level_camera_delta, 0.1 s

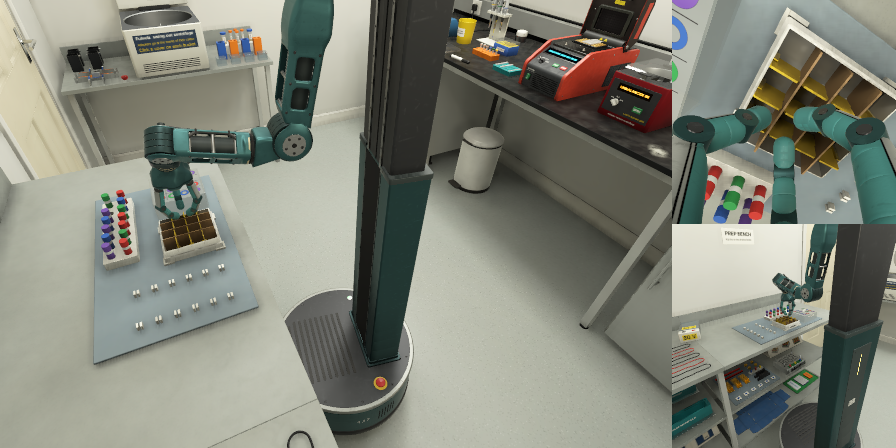R -392 620 771, -4 100 4, 43 5 -90, 21, tips 0 -21 152, 16 9 152, -16 9 152. Base. Camera 705, 0 65 76, 100 0 0

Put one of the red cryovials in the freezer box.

R495478482498495498505t500499501i502501500m497502500 B500500500
